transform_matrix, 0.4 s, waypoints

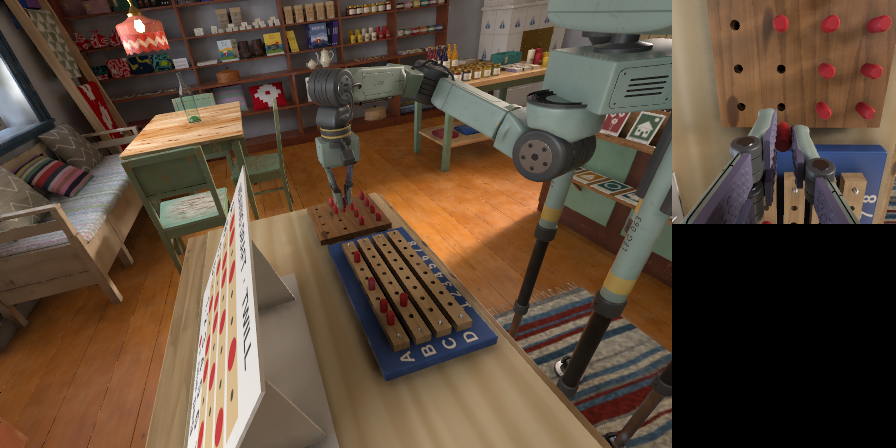R 668 -3 114, 0 0 -100, -94 -33 0, 10. Base. Camera 604 661 472, 11 -83 -54, -99 -6 -11
matrix: 0.330 -0.944 0.003 0.668 -0.944 -0.330 -0.004 -0.003 0.005 -0.001 -1.000 0.114; gripper: 0.010
base: 0.000 0.000 0.000

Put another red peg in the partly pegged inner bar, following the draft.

matrix: 0.331 -0.944 0.002 0.629 -0.944 -0.331 -0.002 0.091 0.003 -0.001 -1.000 0.116; gripper: 0.000
